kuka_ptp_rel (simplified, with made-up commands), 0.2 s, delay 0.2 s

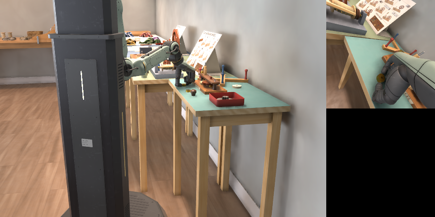R joints 29 2 106 -2 -71 4, 533 -241 798, 0 0 -100, 84 -54 0, 21, tips 22 28 129, 23 84 130, 8 53 90, -13 48 80. Torso joints 650. Base. Camera -1243 -601 1216, 92 25 -29, 26 -97 -1

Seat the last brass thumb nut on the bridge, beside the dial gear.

GRIP(12.3)
SET_index({index_x 0.0, index_y -2.4, index_z 0.4})
